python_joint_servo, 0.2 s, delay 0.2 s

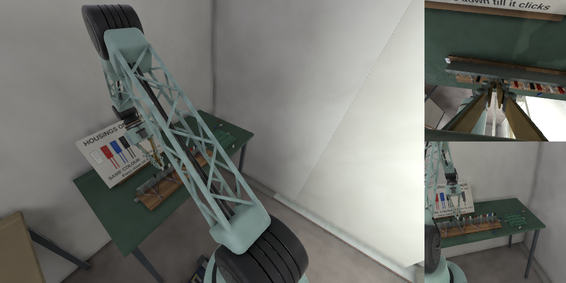R joints 10 54 92 -7 69 -5, 679 -154 109, -57 -2 -82, 1 -100 2, 10. Torso joints 181. Camera 35 145 820, 49 -58 -65, -76 -64 0
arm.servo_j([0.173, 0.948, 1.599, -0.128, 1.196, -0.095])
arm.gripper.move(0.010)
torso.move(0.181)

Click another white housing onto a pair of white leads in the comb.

arm.servo_j([0.173, 0.953, 1.601, -0.128, 1.188, -0.095])
arm.gripper.move(0.000)
